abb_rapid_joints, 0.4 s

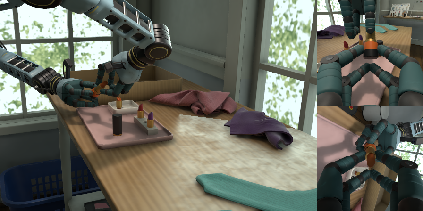R joints -56 121 24 77 -11 80 63, 446 -322 875, -17 77 -62, -7 62 78, 10, tips 19 -12 129, 19 14 130, -19 5 127, -19 -5 127. L joints 52 0 -90 73 -149 -7 -68, 422 -290 836, 19 -98 -7, -98 -19 0, 18, tips 19 18 130, 19 -16 130, -19 -5 130, -19 5 130. Torso joints 604. Camera -101 -1163 1126, 63 72 -29, 75 -66 2
T_ROB_R: MoveAbsJ [-56.5,120.9,23.6,76.8,-11.2,80.3,63.2], vmax, fine, tool0;
T_ROB_R: g_MoveTo 10.1;
T_ROB_R: Set_thumb [18.6,-12.4,129.2];
T_ROB_R: Set_index [18.6,13.9,130.4];
T_ROB_R: Set_middle [-18.6,4.8,127.0];
T_ROB_R: Set_ring [-18.6,-4.7,127.0];
T_ROB_L: MoveAbsJ [52.2,0.4,-90.1,73.3,-148.7,-7.2,-68.3], vmax, fine, tool0;
T_ROB_L: g_MoveTo 18.1;
T_ROB_L: Set_thumb [19.0,18.0,130.4];
T_ROB_L: Set_index [18.6,-16.3,130.4];
T_ROB_L: Set_middle [-18.6,-5.1,130.1];
T_ROB_L: Set_ring [-18.6,5.3,129.9];
Set_torso [603.5];

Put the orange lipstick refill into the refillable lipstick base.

T_ROB_R: MoveAbsJ [-57.1,121.1,23.5,79.1,-11.1,77.6,63.1], vmax, fine, tool0;
T_ROB_R: g_MoveTo 0.0;
T_ROB_R: Set_thumb [18.6,14.0,113.3];
T_ROB_R: Set_index [18.6,-27.1,100.4];
T_ROB_R: Set_middle [-18.6,-24.8,103.7];
T_ROB_R: Set_ring [-18.6,25.1,103.7];
T_ROB_L: g_MoveTo 1.8;
T_ROB_L: Set_thumb [19.0,-1.3,122.2];
T_ROB_L: Set_index [17.6,12.0,115.2];
T_ROB_L: Set_middle [-18.6,21.9,112.1];
T_ROB_L: Set_ring [-18.6,-21.7,112.0];
